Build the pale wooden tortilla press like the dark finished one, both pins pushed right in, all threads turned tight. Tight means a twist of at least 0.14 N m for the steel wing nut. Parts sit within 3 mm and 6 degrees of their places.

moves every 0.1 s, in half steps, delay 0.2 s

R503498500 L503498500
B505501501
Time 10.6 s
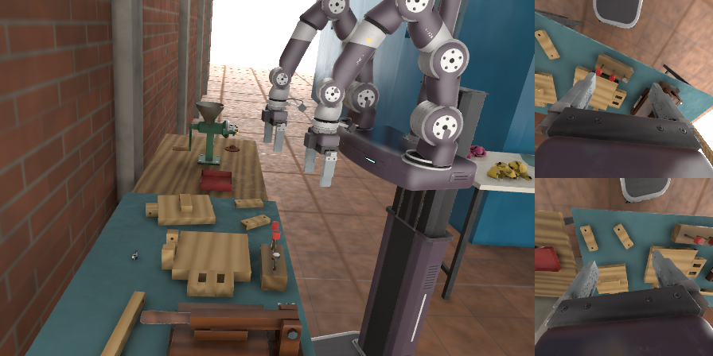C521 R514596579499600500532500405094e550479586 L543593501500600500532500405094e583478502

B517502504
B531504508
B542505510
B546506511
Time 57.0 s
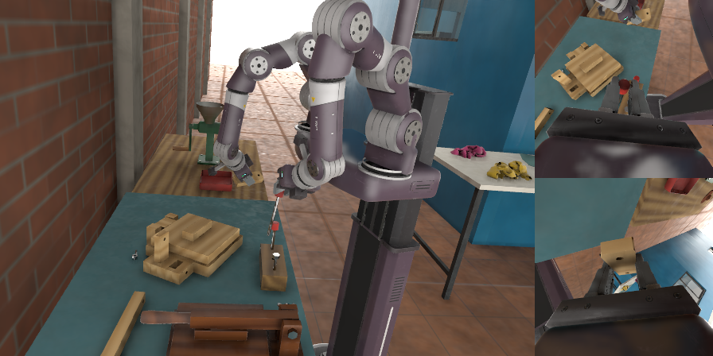C521 R495630585526566570448448568039e495527553 L519599488469562572595524521020e536497445

R461468386496474555500 L484510425451554548500e522484501
R457474380486480559500e539488472 L485530424451550548500e511506488
R457478378476488559500 L488548426455546544500
R457480378467496560500 L488560429457542540500
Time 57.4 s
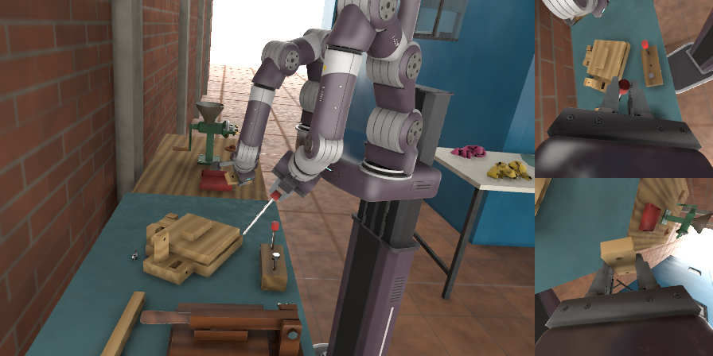C521 R486621556478566572463426557039e516519533 L515598469469576557574557464020e546487448

R451482381460506560500 L489570434460540537500
R449484387453514560500 L490578440464536535500
R446484392447520558500 L489586444465534534500
R444484398442526554500 L491592448466532532500
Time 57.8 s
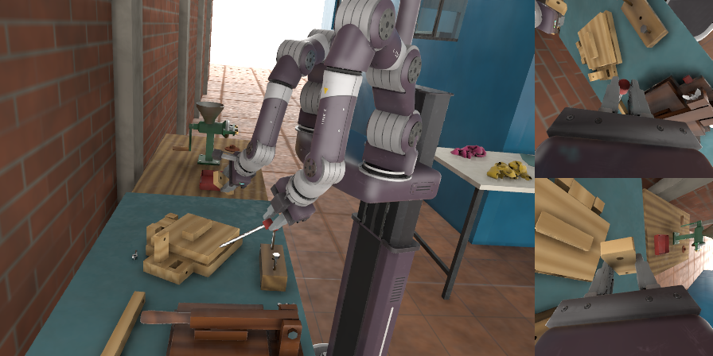C521 R476617530450568554498437578039e523519529 L512613454462581545541558429020e544499438

R443494402443528550500 L492592454468528529500
R442506407446524542500 L493584462472522524500
R444526411455518534500 L496562475481516516500
R448548416465512524500 L500538487488510509500
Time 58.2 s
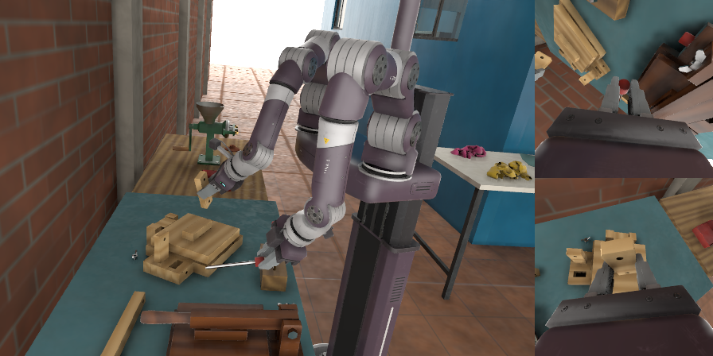C521 R464616508435566538532479592039e523525525 L510633444454581536512546412020e542517429

R457572428476506515500 L501518496494504505500
R466590442487500508500
R479594462494498505500
R488586479
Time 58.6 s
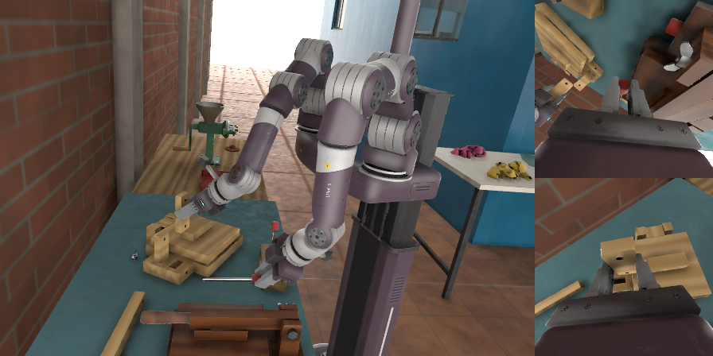C521 R454631492430564531540499592039e518544516 L510638442452581534506542409020e542523427

R496564492497498500500
R500540500
R502518501
hold
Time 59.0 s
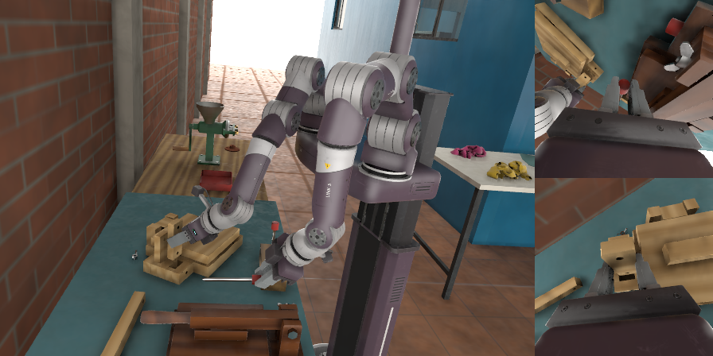C521 R452645488429564530539501592039e516558513 L510638442452581534506542409020e542523427

hold
R500498503
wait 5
R501498506 L501496506
hold
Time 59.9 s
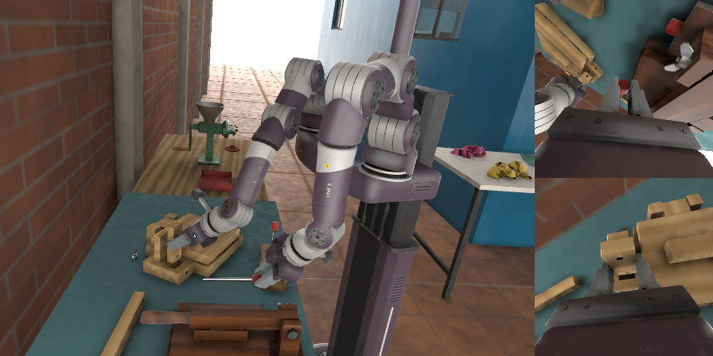C521 R452646488429564530539501592039e516559513 L510638442452581534506542409020e542523427

hold
L500498503
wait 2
R503498500
R506500499497498500500
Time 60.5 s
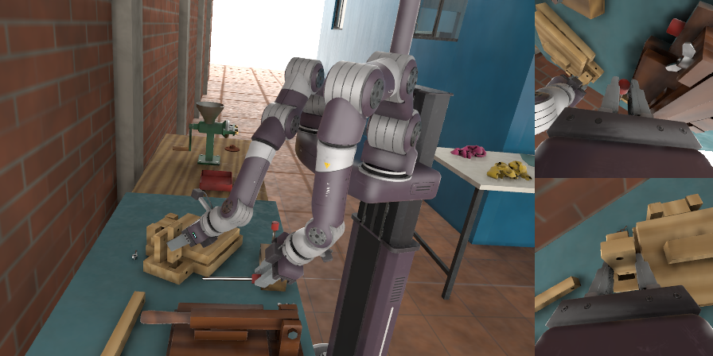C521 R452646489429564530539501592039e516559513 L510638442452581534506542409020e542523427

R508502496
R509504494497498500500
R508510496
R504516501
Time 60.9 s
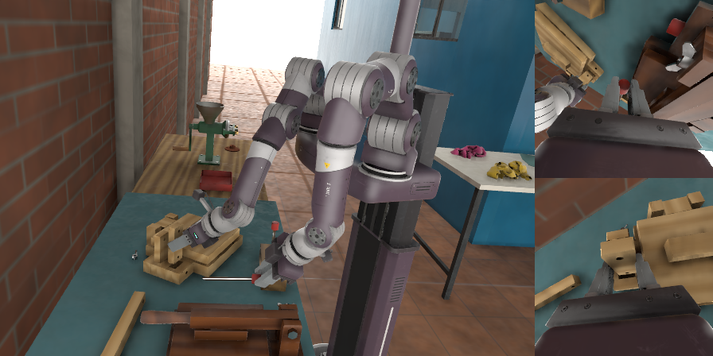C521 R453647488429564528538502592039e517559513 L510638443452581534506542409020e542523427

R502524501
R500528500
R500528503
R500524503
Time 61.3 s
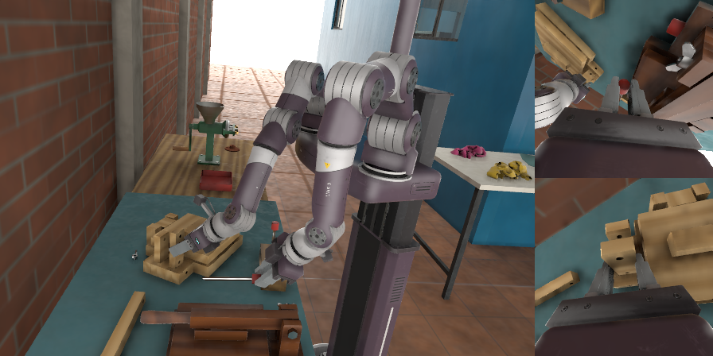C521 R454651487429564528538502592039e517563512 L510638442452581534506542409020e542523427

R500516503
R502506501
R502502501
hold
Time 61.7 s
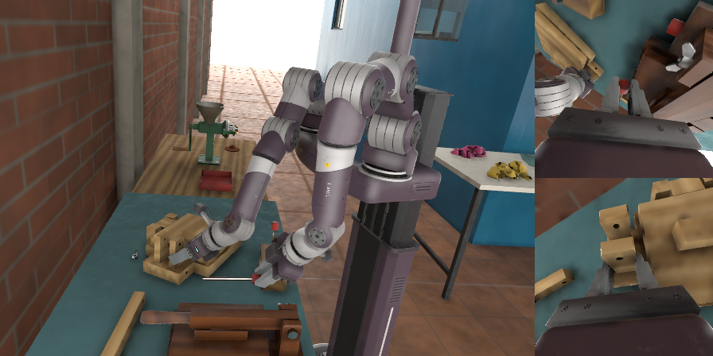C521 R454656487428564528538502593039e517568512 L510638442452581534506542409020e542523427

hold
R500498503500500500500
hold
hold
hold
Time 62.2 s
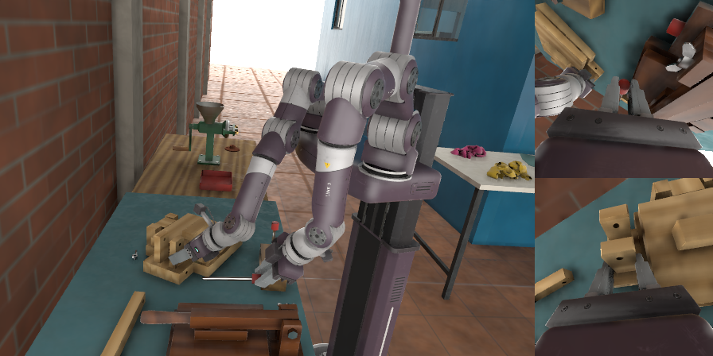C521 R454656487428564528538502593039e517568512 L510638442452581534506542409020e542523427

hold
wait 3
R500498503500500500517
hold
hold
